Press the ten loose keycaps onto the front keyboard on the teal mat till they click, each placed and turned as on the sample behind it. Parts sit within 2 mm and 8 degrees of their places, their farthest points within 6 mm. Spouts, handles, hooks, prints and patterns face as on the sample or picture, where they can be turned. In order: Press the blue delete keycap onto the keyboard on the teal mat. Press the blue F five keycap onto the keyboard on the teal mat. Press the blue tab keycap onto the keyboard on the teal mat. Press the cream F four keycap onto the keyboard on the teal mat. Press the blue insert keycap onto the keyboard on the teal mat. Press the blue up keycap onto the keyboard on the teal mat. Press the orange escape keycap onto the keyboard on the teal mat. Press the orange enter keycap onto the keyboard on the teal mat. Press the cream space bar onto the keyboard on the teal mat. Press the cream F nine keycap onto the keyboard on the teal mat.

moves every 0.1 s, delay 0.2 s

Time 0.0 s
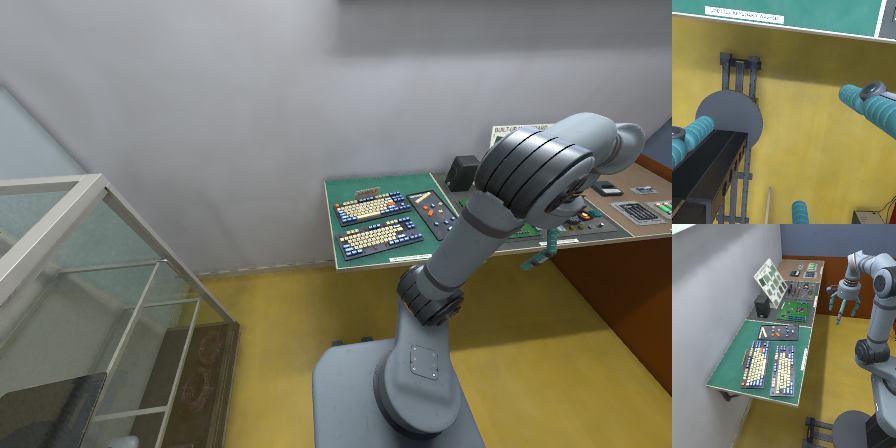C548 R608625342498600506555496583128e558543308

hold
B503500496
B510500486
B521500472
B531500458
B539501446
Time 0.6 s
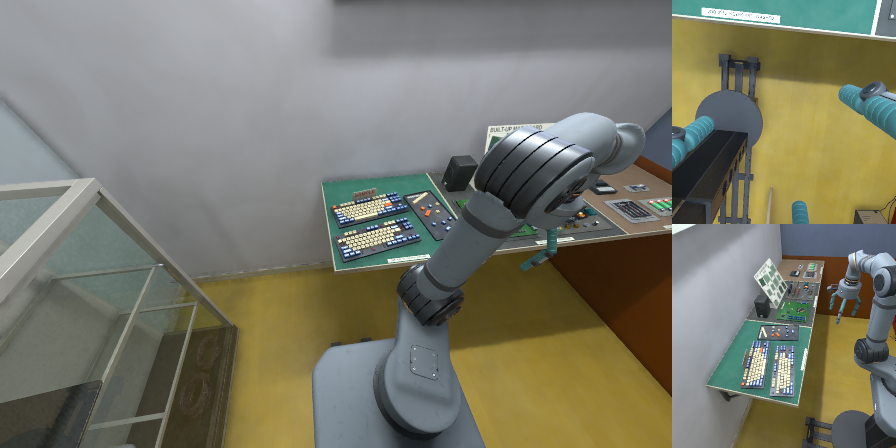C548 R608625343498600507555495583128e558543308

B545503437
B549506431
B551509428
B550511427
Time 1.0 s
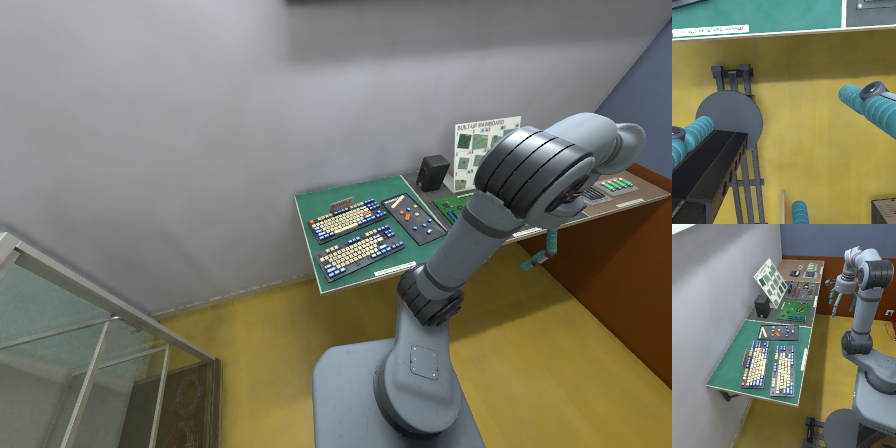C548 R608625342498600507555495583128e558543306

B546513430
B540514436
B534514444
B527512454
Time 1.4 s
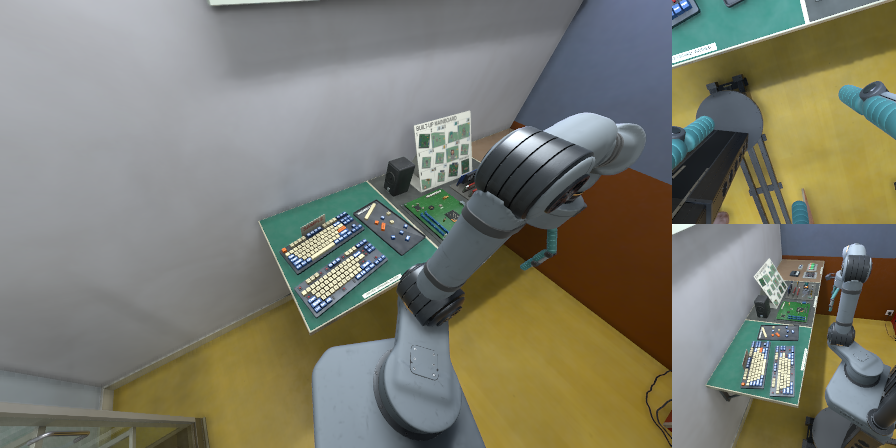C549 R608625342498600506555496583128e558543306

B519510465
B510506480
hold
hold
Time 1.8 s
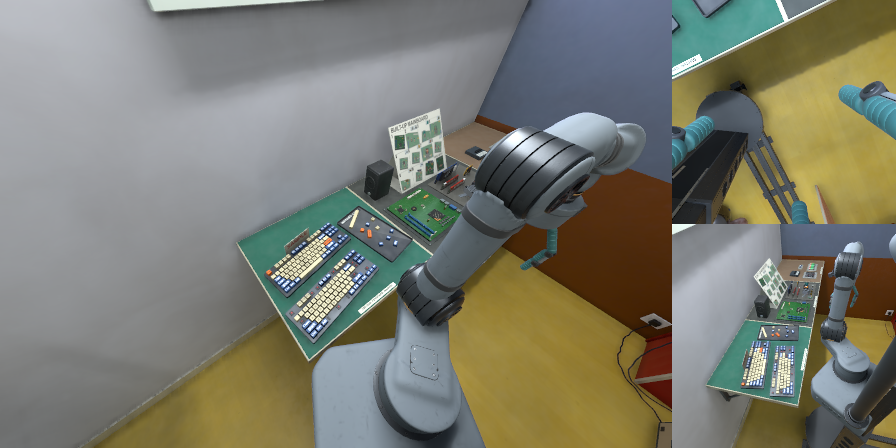C549 R608625342498600506555496583128e559543307

hold
hold
hold
hold
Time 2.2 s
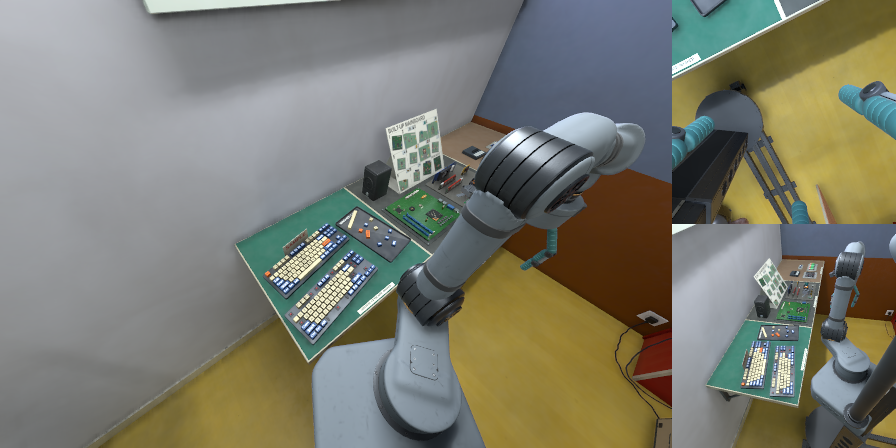C548 R608625342498600507555496583128e558543308

hold
R497502503496501499460
R493506508493503498460
R486512517495506499460
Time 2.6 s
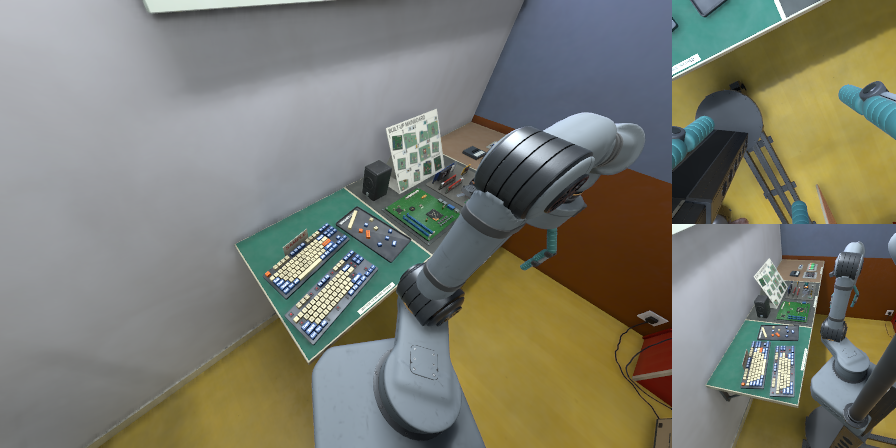C548 R608625342498600506555496583128e558543308

R480517524499509500460
R476520529500512500460
R473522533500514499460
R471524536501514499460
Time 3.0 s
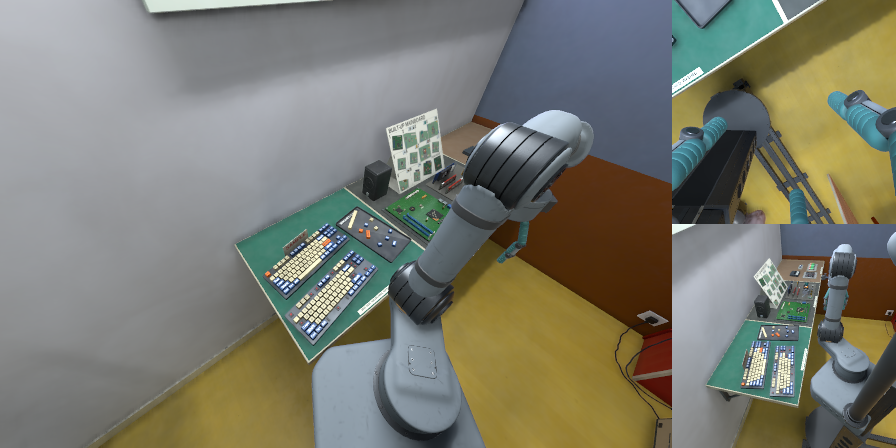C548 R601631350499600500564501577104e557544313

R470524537501513500460
R471523536501513500460
R471523536501514500460
R471524536501514499463
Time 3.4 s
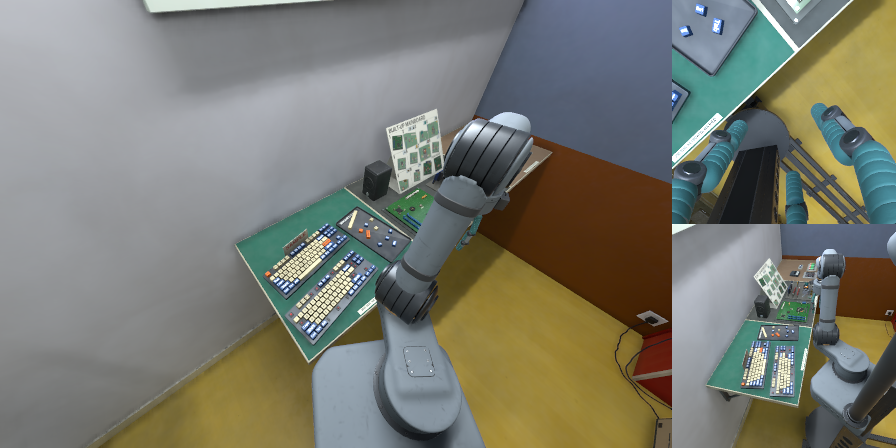C548 R588642366500600499579501562068e553547322

R471524536501514499500
R471524536501514500500
R472523536501514500500
R471523536502514500500
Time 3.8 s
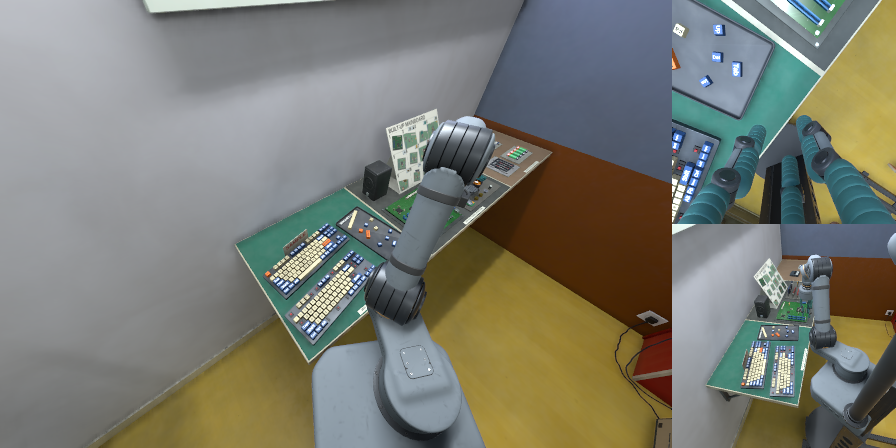C548 R575653381500600499590501543032e549552334

R471522535502513500500
R474517533501512500500
R478512529501511500500
R484507520501508500500
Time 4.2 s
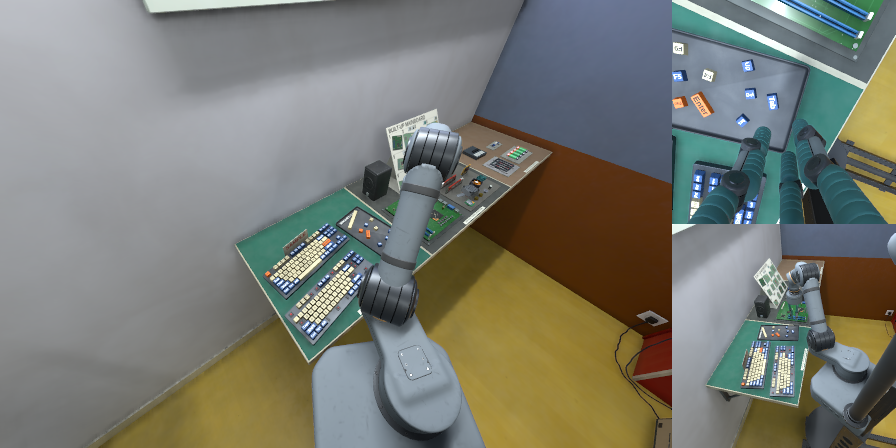C548 R562663396500600499597501524027e544560346

R491503512501505500500
R496501506
hold
hold
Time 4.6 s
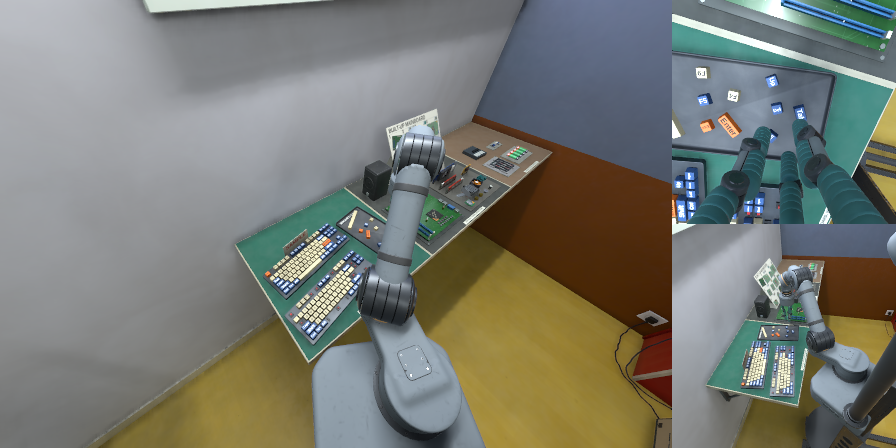C548 R555666404500600499599500513027e541566353

hold
R499508500
R497518501
R496529502
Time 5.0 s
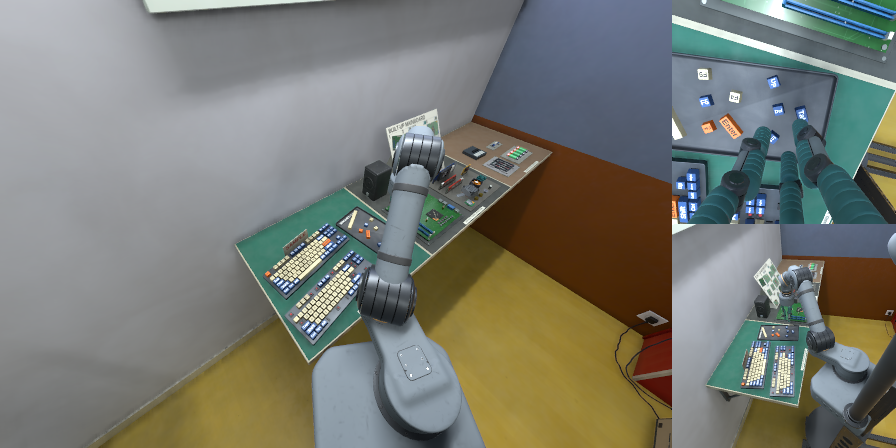C548 R555666404500600500599500513027e541566353

R496535502
R497534502
R497530501
R498522501
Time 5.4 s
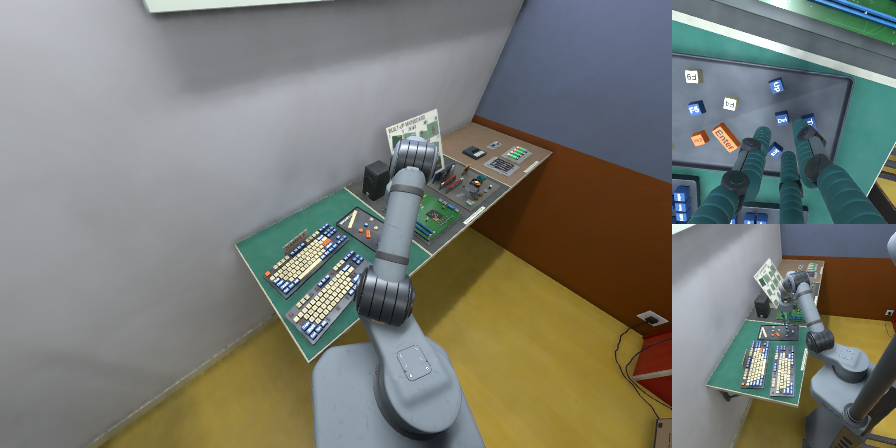C549 R553680405500600499599501513027e541571357

R499514500
R500507500
hold
hold
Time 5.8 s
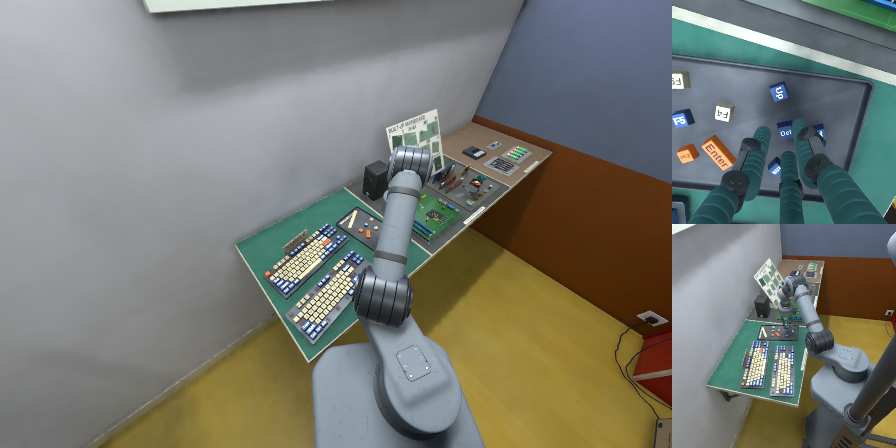C549 R553688405500600499599500513027e541577360

hold
R501505500
R501510499
R501511499
R500509500
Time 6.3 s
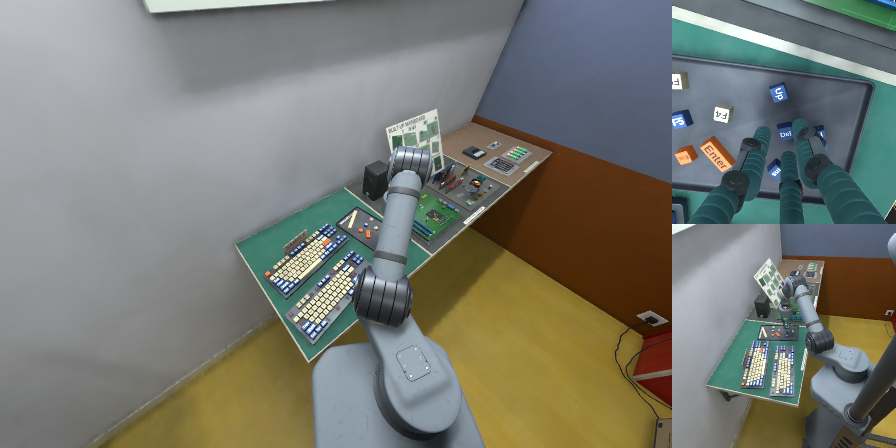C548 R553689405500600500599500513027e541578361

R500505500
hold
hold
R500500500500500500488
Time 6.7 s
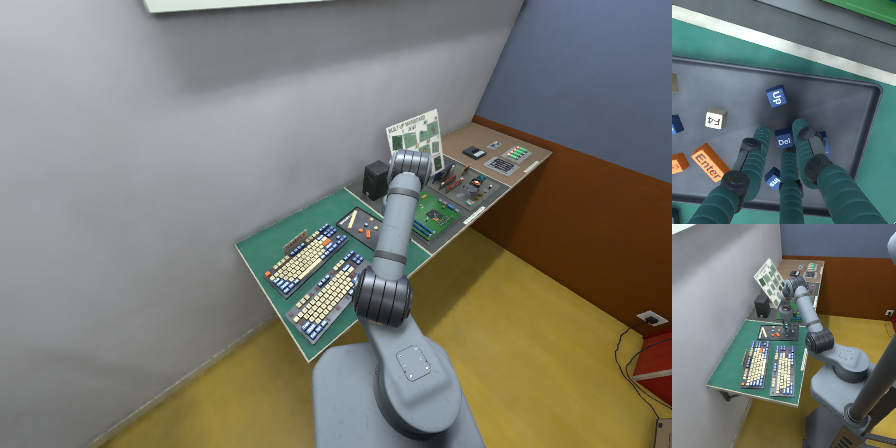C549 R553693405500600500599500513027e541580362

hold
R500501501
hold
R500501500
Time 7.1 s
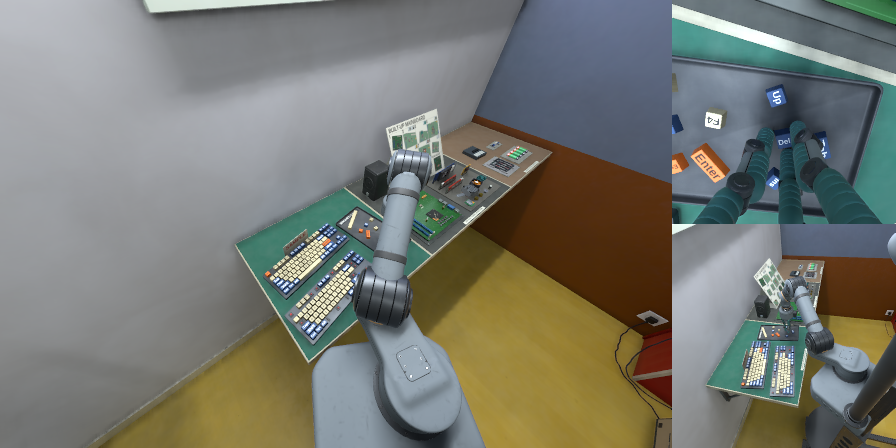C548 R553693405500600500599500513019e541580362

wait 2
R500494500
R499488499500499500500
R496483496500496500500
R492481492500492500500
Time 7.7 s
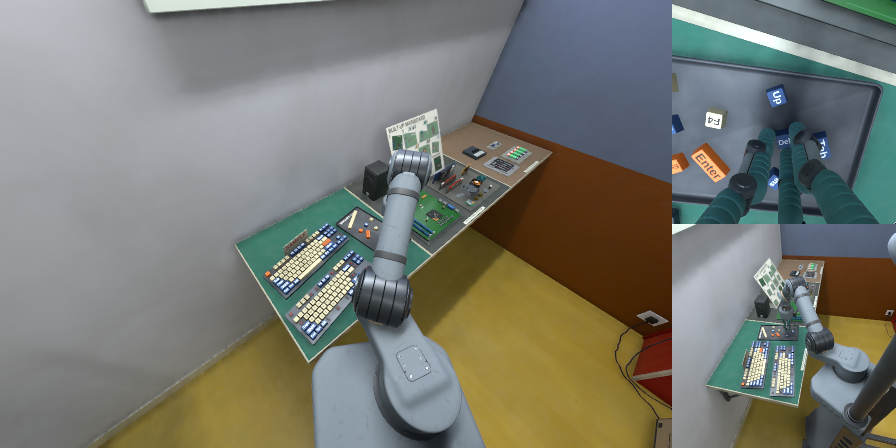C549 R553692405500600500599500513018e541579361

R485483485500486500500
R477486478500479500500
R470489472500473500500
R467491468499469500500
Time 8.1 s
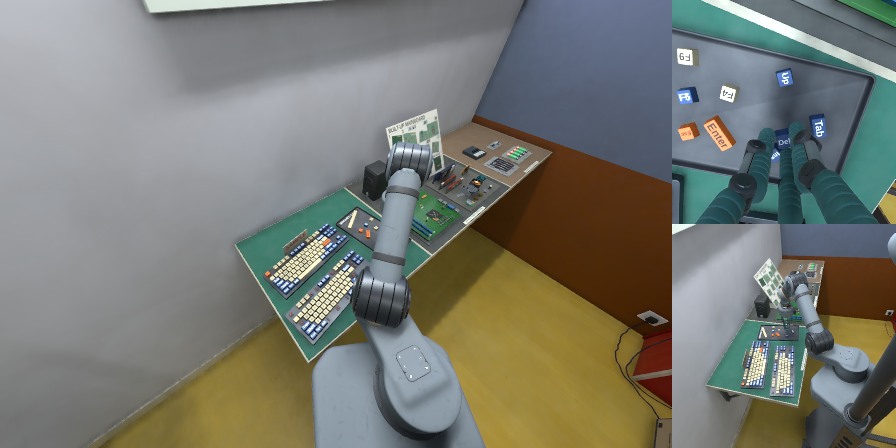C549 R549685401500600500597500526018e538572357

R466495467499468500500
R466500467499468500500
R466503467499468500500
R466504468499468500500
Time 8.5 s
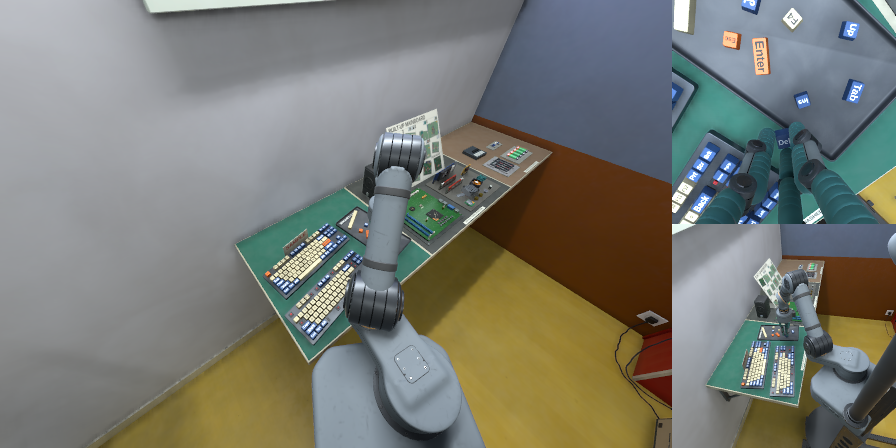C548 R536681388500600501576499565018e528562348

R469506470499471500500
R474507474499475500500
R481506482499482501500
R488505489499489501500
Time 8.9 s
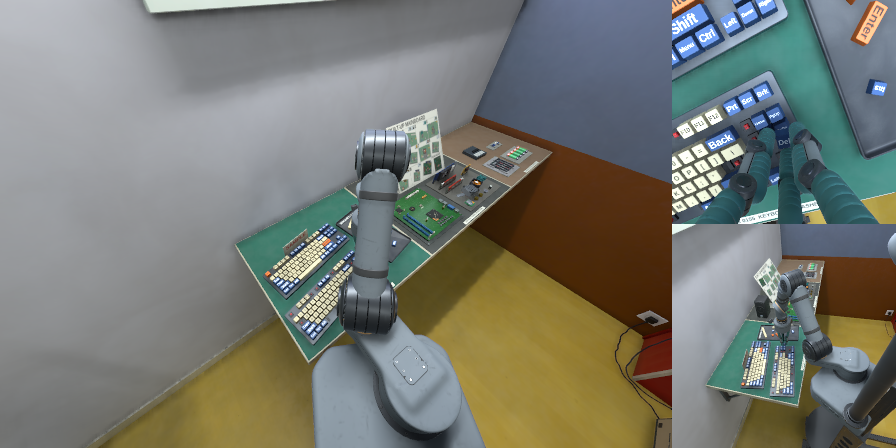C548 R522683373500600501537499593018e519558341

R495503495
R499501499500499500500
hold
hold
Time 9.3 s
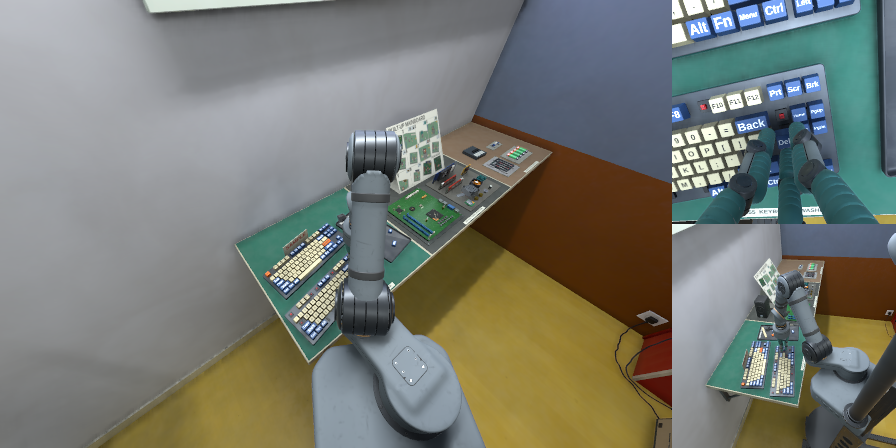C548 R516685368500600500519500598018e515558340

R501503500
R501506500
R501507500
R501507500
R500506500
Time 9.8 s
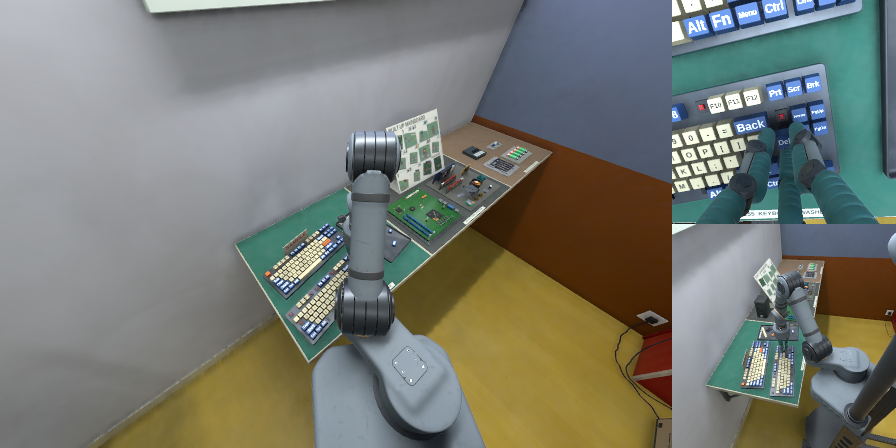C548 R516686368500600500518500598018e515559341

R500504500
hold
hold
R500500500
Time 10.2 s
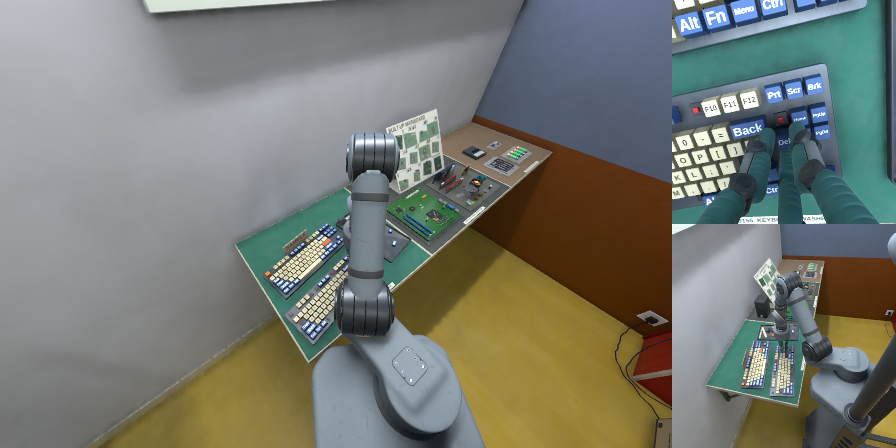C548 R516689368500600500519500598018e516560343

hold
R500500500500500500510
R500500500500500500505
hold
hold
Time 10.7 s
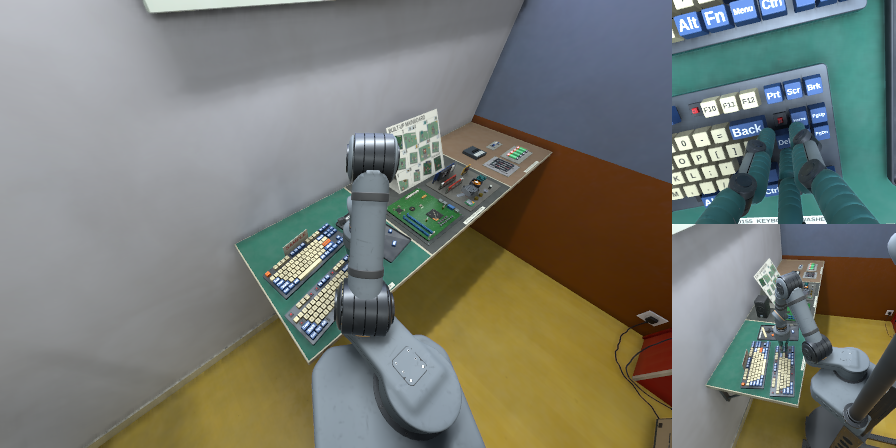C548 R516689368500600500519500598020e516560343

hold
R500499500
R500497500
hold
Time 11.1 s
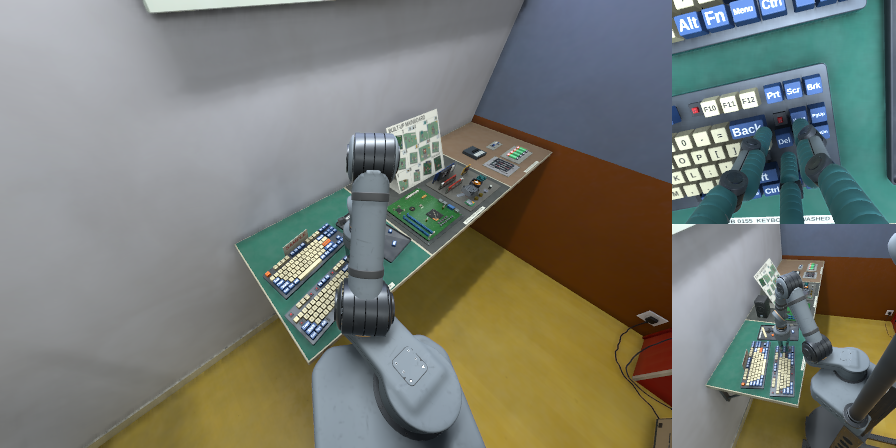C548 R516688368500600500519500598028e516560343

hold
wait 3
R501500499500500500477
hold
R501500499
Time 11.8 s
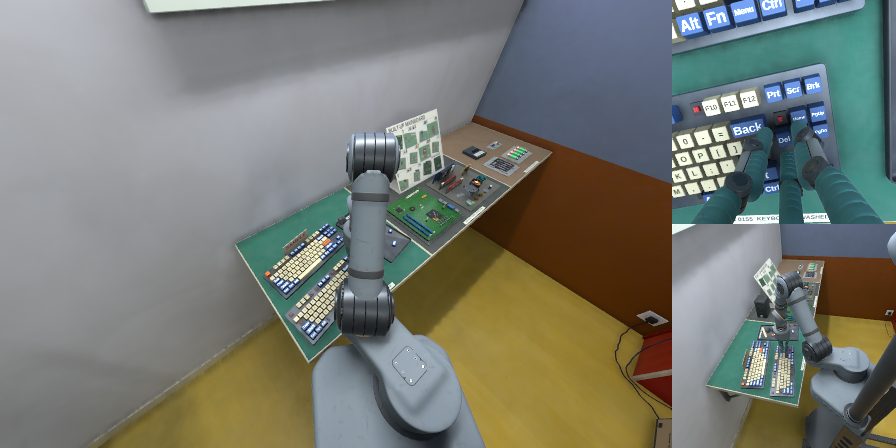C548 R516688368500600500519500598023e516560342

hold
R500504500
R500508500
R500509500
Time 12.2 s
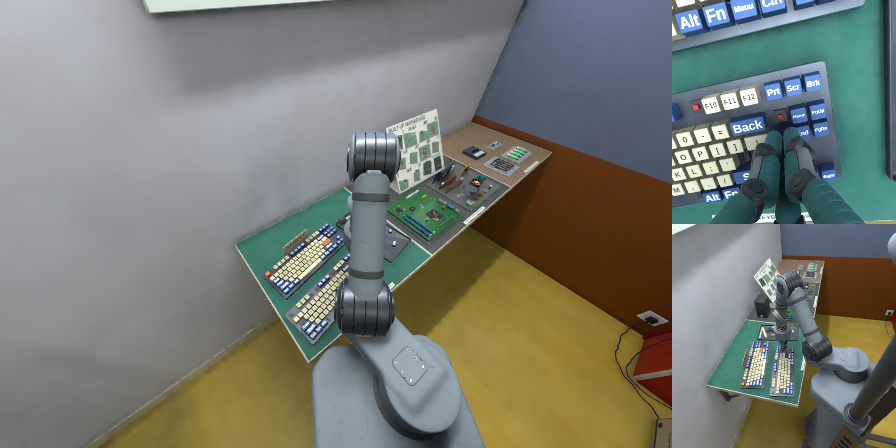C548 R517688367500600500519500598002e516560342

R500509500
R500510500
hold
hold
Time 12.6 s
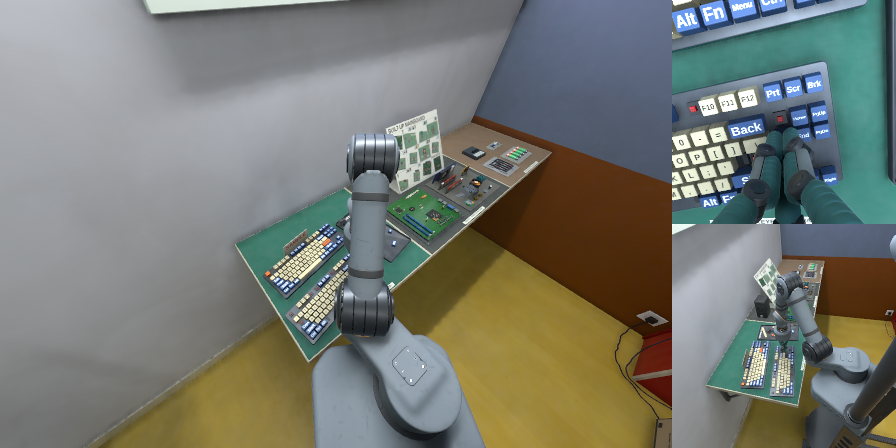C548 R517689368500600501518499598002e516561344

R500502500
R500494501498500500521
R502486505499499500500
R504482511500498500500
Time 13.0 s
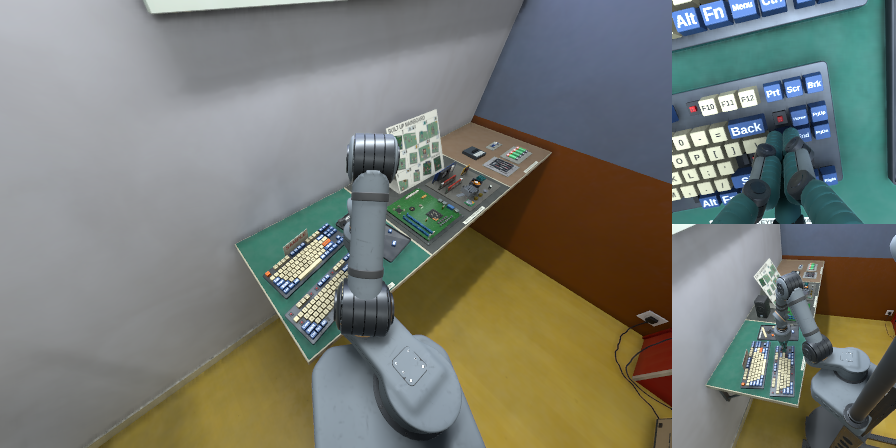C548 R517689367500600501518499598002e516560343

R506484523500496500500
R510487535500495500500
R512493544500494500500
R513499549500493500500
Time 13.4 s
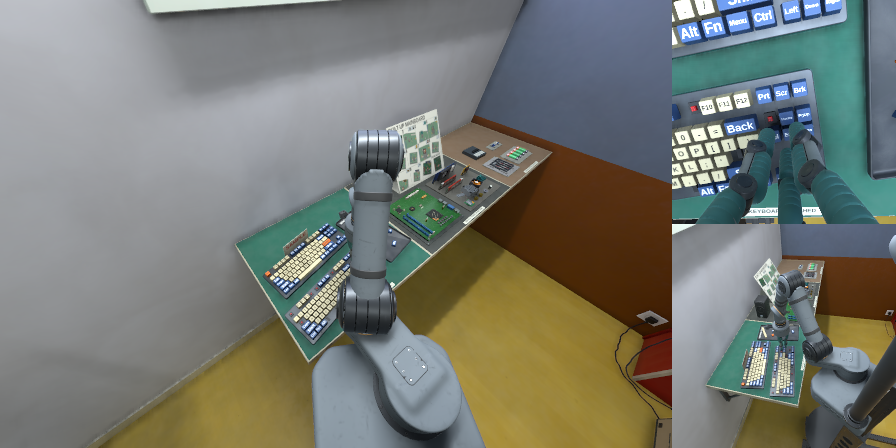C548 R518683373500600500515500599022e517558342

R514503550500492500500
R514506551500492501500
R514509552501492501500
R514512551502493500500
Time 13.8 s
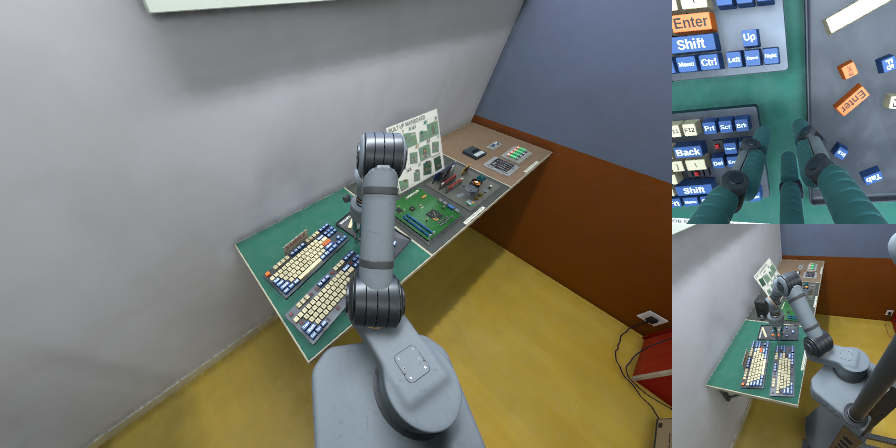C548 R523681393500600499505501600027e522565352

R512513546502493500500
R510512540501494500500
R508510530501496500500
R505508519502497500500
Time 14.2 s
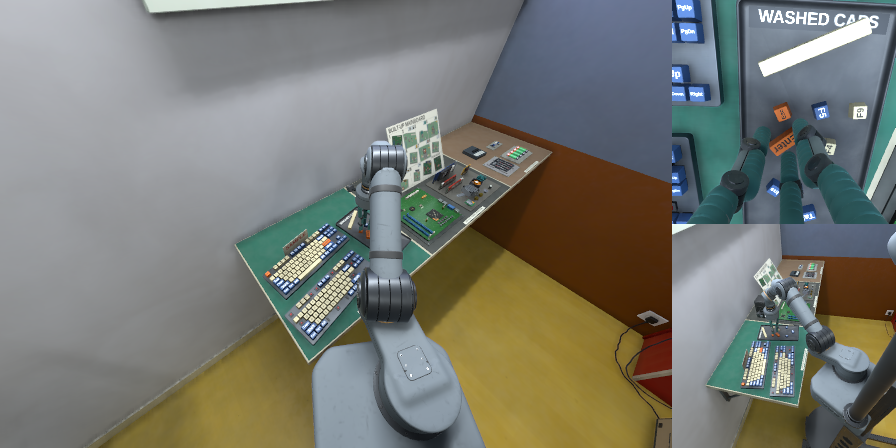C549 R529686414500600499493501600027e528580365

R502504510
hold
hold
hold
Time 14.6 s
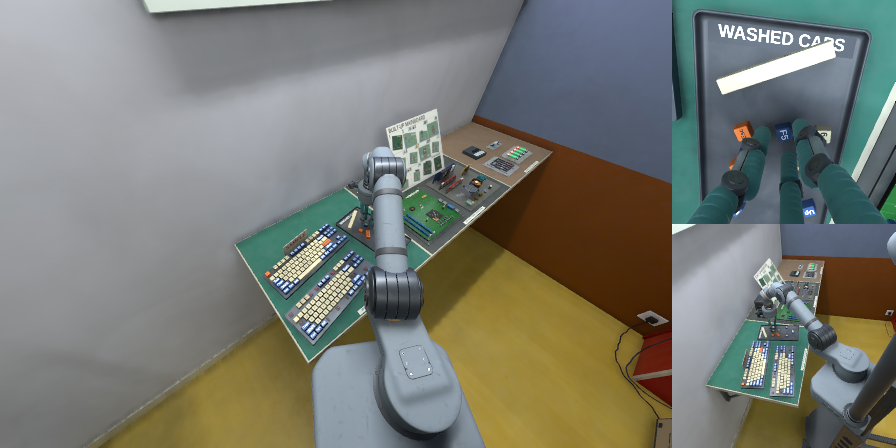C549 R531690423500600499488501599027e530589370

R500504499
R500508499
R499509499
R500507500
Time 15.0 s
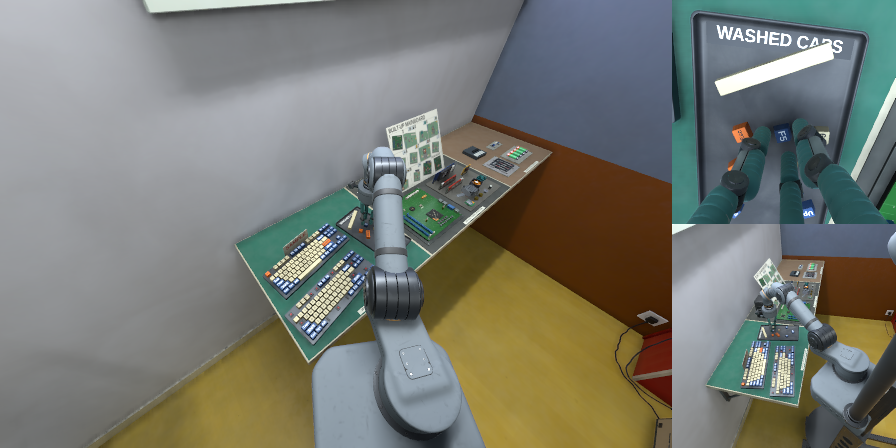C548 R531690424500600500488500599027e530589370

R500505500
hold
hold
R500499500500501500487
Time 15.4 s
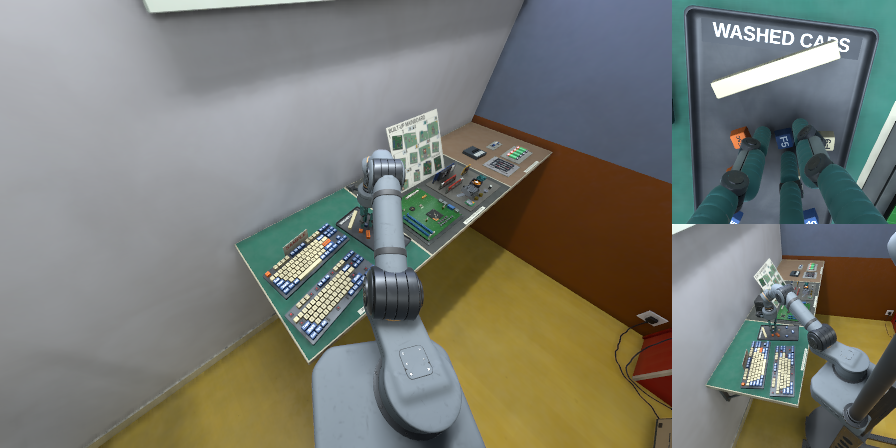C548 R531694423500600500488500599027e530591371

R500500500
hold
hold
hold
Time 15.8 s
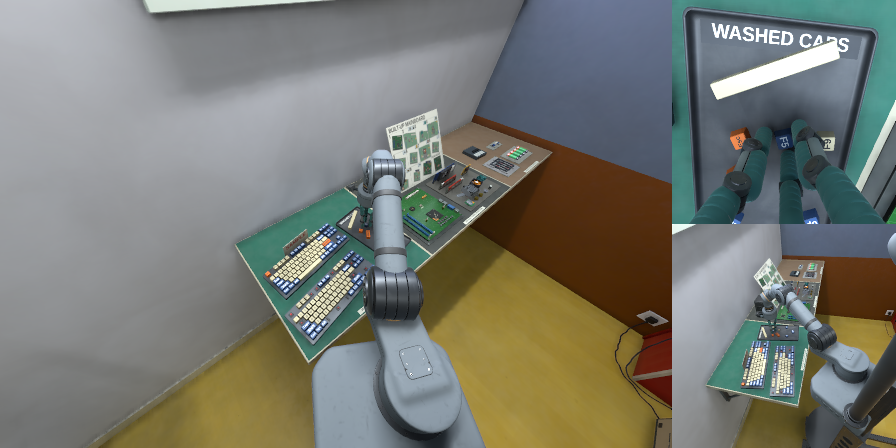C548 R531693423500600500489500599021e530591371

hold
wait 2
R500494500
R500487499500499500500
R497482495500498500500
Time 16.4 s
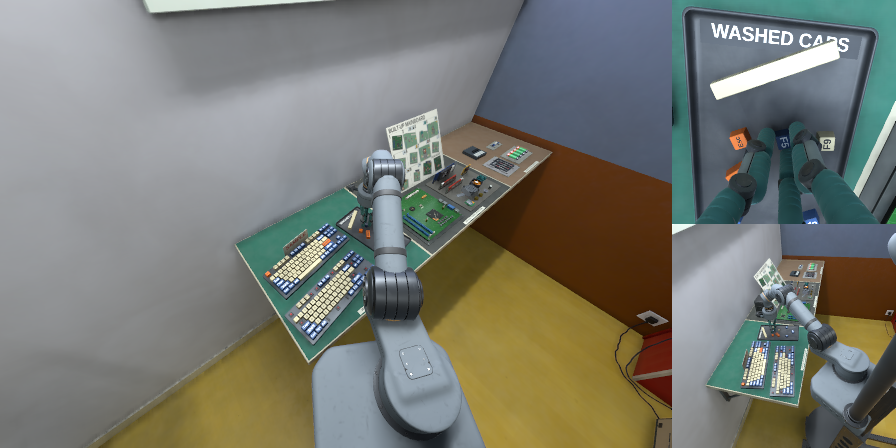C548 R531693423500600500489500599018e530591371

R494481490500496500500
R488484481499491500500
R482487472499487500500
R477489466499485500500
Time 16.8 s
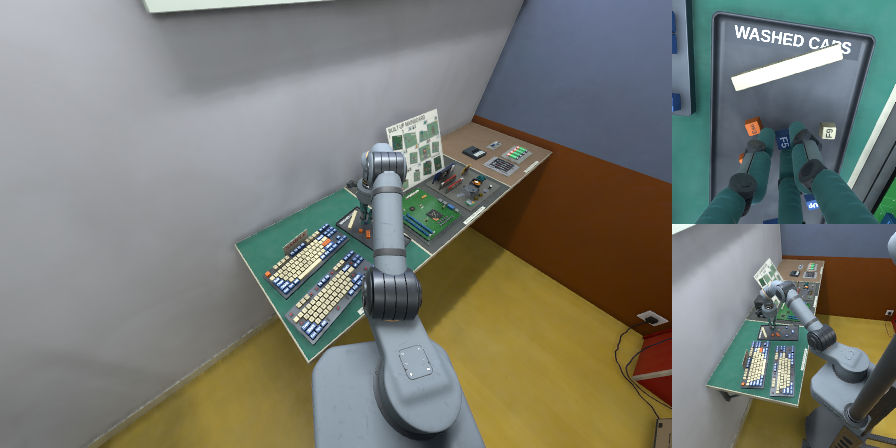C548 R529686420500600501484499599018e529584368

R475491461499483500500
R474496459499481500500
R475500459499482500500
R475501460499482500500
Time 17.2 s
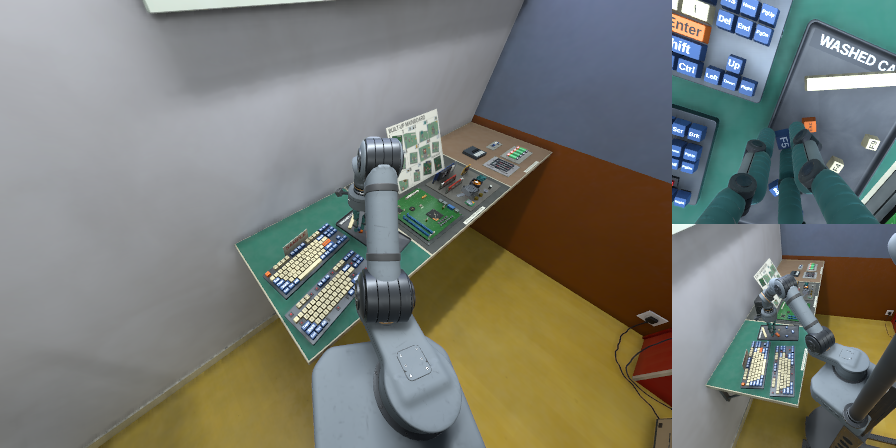C548 R519681405500600501460499592018e523571359

R474500460499482500500
R474500460499482500500
R474500460499482500500
R474500460499482500500
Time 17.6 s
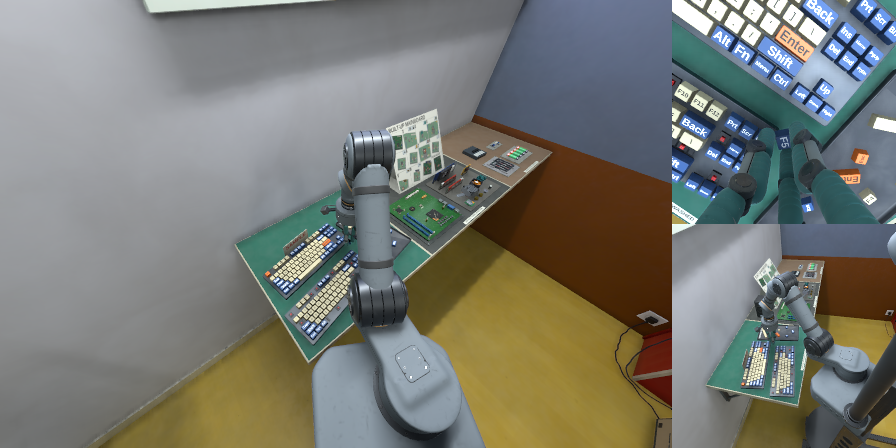C548 R508681387500600501437499577018e515562349

R474501460499482500500
R474501460499481500500
R474501460499481500500
R474503460499482500500
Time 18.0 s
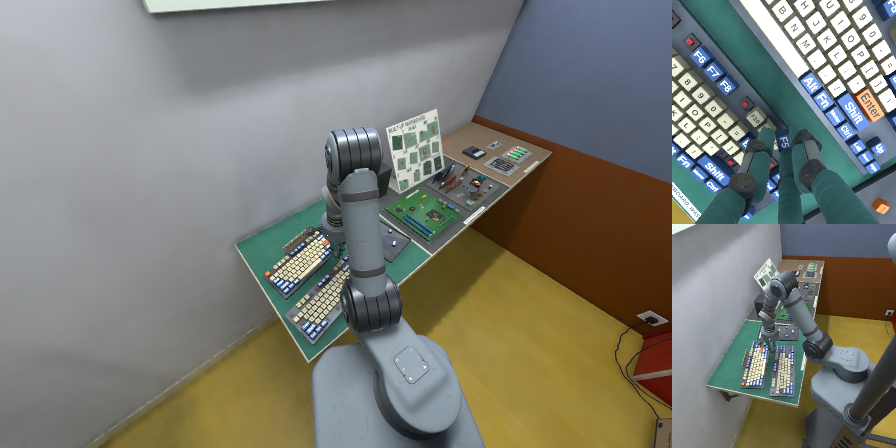C548 R497681369500600501417499556018e507557340

R475504461499482500500
R477506464499483500500
R480507469499486500500
R485507478499490500500
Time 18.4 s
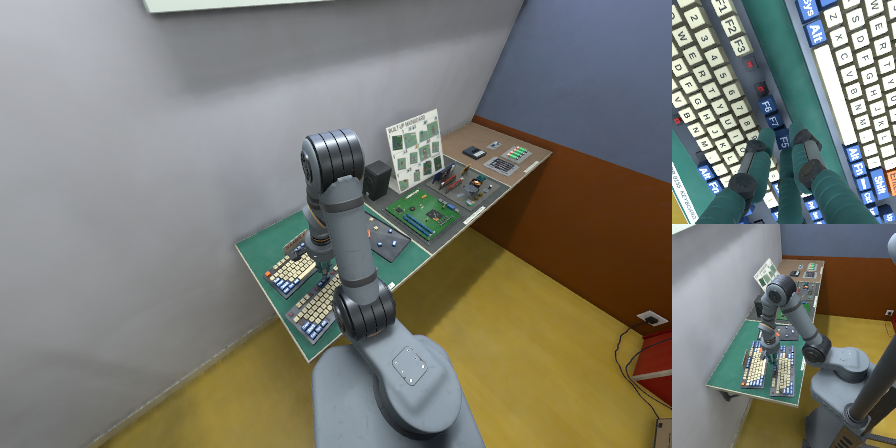C548 R486683352500600501405500531018e498554331

R491505486499494500500
R496502494500497501500
R499500499500499501500
hold
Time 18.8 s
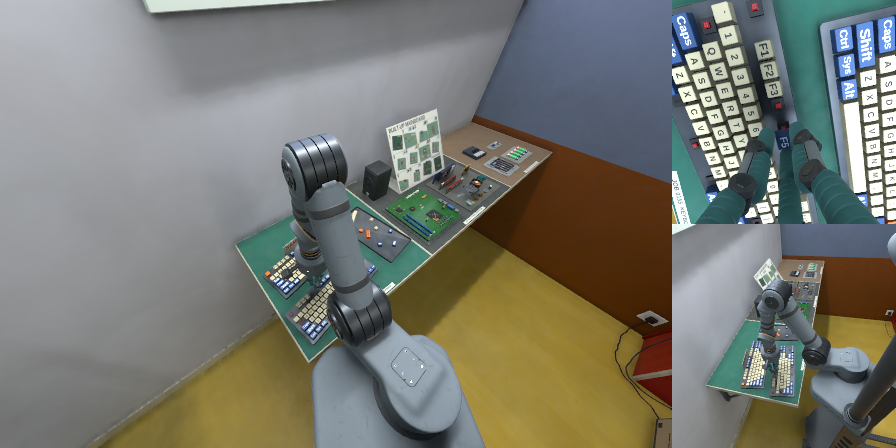C548 R480685343500600500402500518018e491554328

hold
R500503500
R499506499500501500500
R499507500
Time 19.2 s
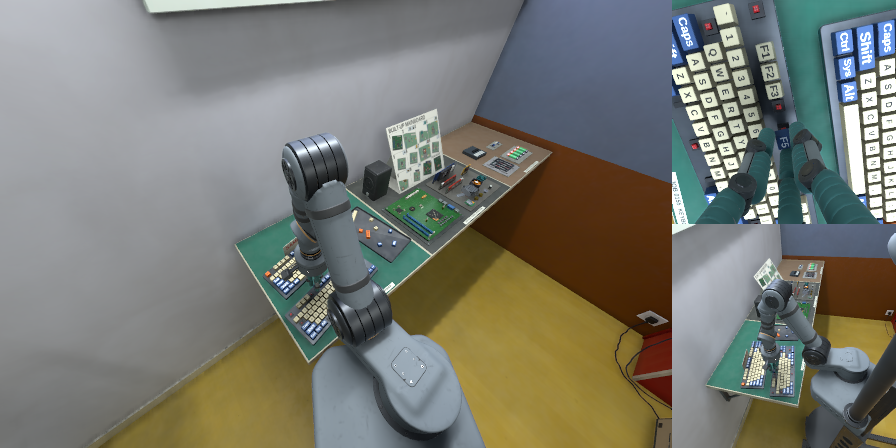C548 R480685343500600500402500518018e491554328

R500506500
R500505500
R500504499
hold
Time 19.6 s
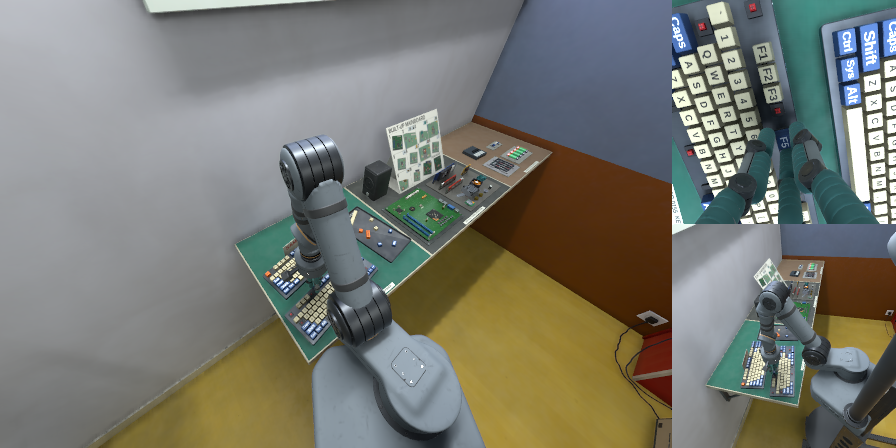C548 R480688343500600500402500519018e489556330

R500501500
hold
hold
R500500500
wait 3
R500500500500500500510
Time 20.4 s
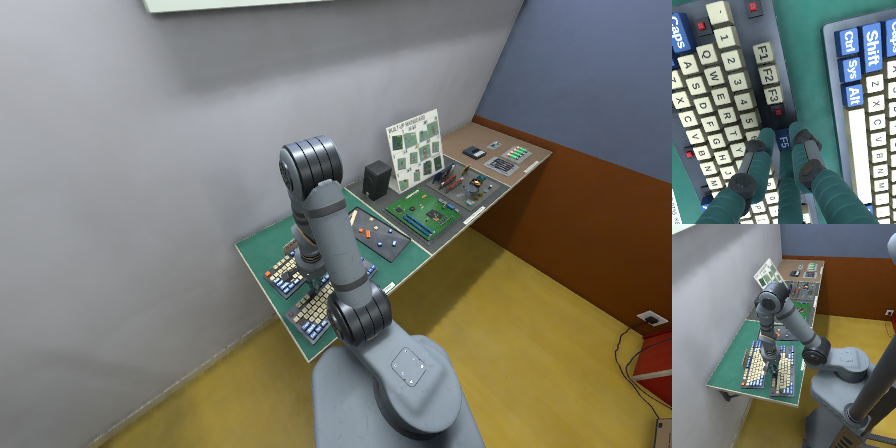C548 R480689343500600500402500519018e489557330

R500500500500500500505
hold
hold
R500500500
R500498500
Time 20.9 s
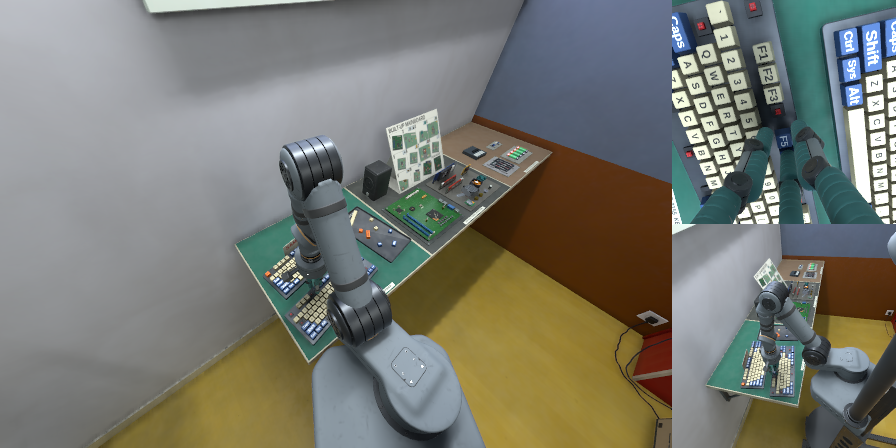C548 R480689343500600500402500519023e489557330

R500497500
hold
hold
R500500500
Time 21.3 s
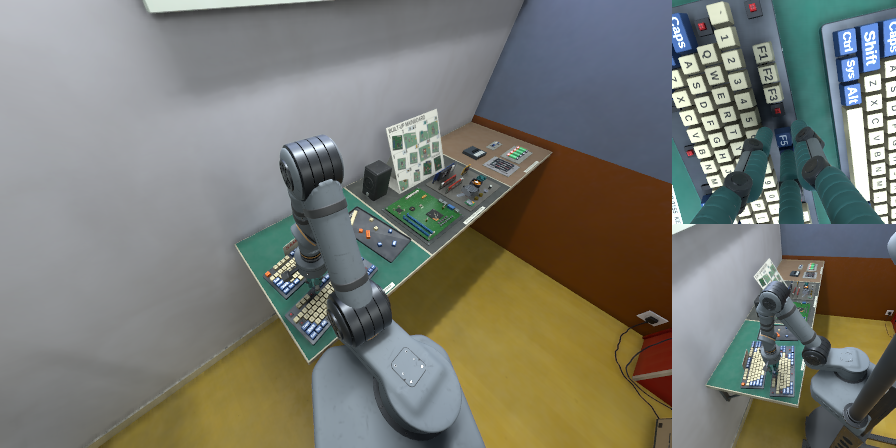C548 R480688343500600500402500519023e489556330

hold
R500499500500500500477
R501499501
R502500502
hold
R500502501
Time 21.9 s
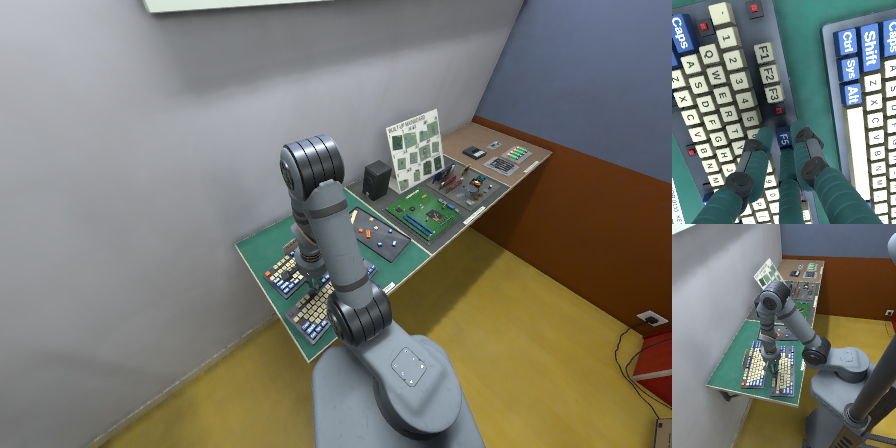C548 R480687343500600500402500519019e489556330

R499506500
R500509500
R500509500
R500509500
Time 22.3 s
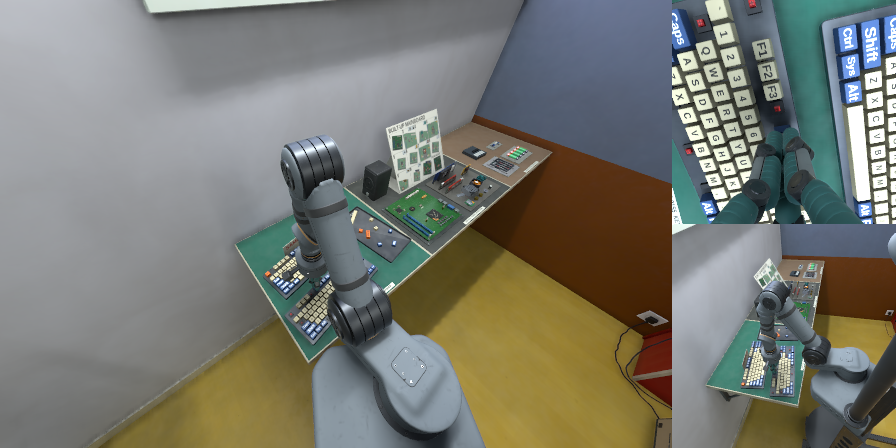C548 R480689343500600500402500518002e489557331

R500510500
hold
hold
R500501500
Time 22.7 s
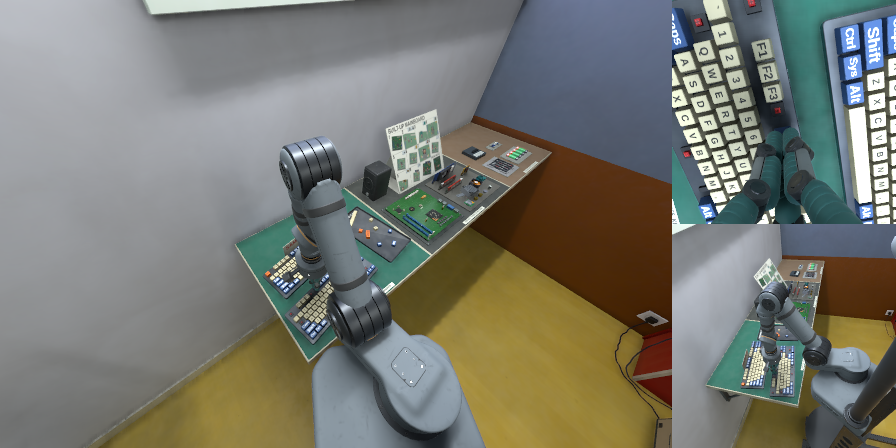C548 R480689344499600501402499518002e488558332

R501492501498500499526
R505485504
R512482506500501500500
R522484513
